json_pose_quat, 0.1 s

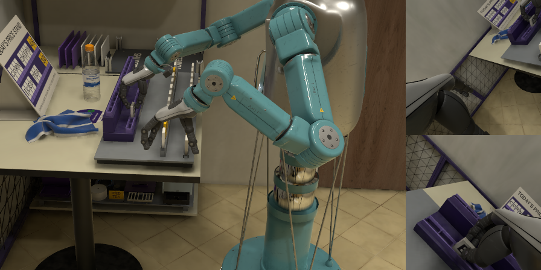R 555 33 869, 6 1 -100, 96 28 6, 12, tips 16 33 125, 24 60 125, 7 59 126. L 305 464 974, 0 0 -100, -100 0 0, 96, tips 15 12 123, 21 -106 124, 4 -106 125. Base. Camera 1 1589 1599, 18 -87 -45, -97 -22 4
{"right": {"position": [0.555, 0.033, 0.869], "rotation": [0.019, 0.601, 0.798, 0.023], "gripper": 0.012, "thumb": [0.016, 0.033, 0.125], "index": [0.024, 0.060, 0.125], "middle": [0.007, 0.059, 0.126]}, "left": {"position": [0.305, 0.464, 0.974], "rotation": [0.000, 0.707, -0.707, 0.000], "gripper": 0.096, "thumb": [0.015, 0.012, 0.123], "index": [0.021, -0.106, 0.124], "middle": [0.004, -0.106, 0.125]}, "base": [0.000, 0.000, 0.000]}

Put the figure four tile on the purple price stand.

{"right": {"position": [0.547, 0.035, 0.887], "rotation": [0.019, 0.605, 0.796, 0.023], "gripper": 0.024, "thumb": [0.016, 0.027, 0.124], "index": [0.024, 0.065, 0.125], "middle": [0.007, 0.067, 0.126]}}
